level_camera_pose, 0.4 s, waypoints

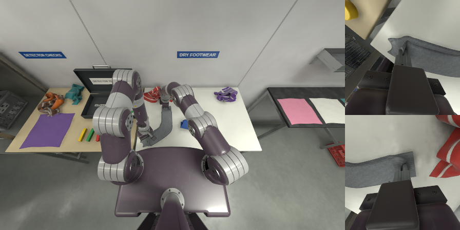R -52 810 528, -1 100 1, 1 -1 100, 4. L -184 807 252, -5 98 -21, 80 17 58, 3. Base. Head 0 60. Camera 1689, 0 87 50, 100 0 0
R487702382499600501501499600004 L454702313495598479580517558003 B500500500 E500500

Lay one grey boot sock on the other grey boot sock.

R487703383499600501501499600019 L454702313495598479580517558002
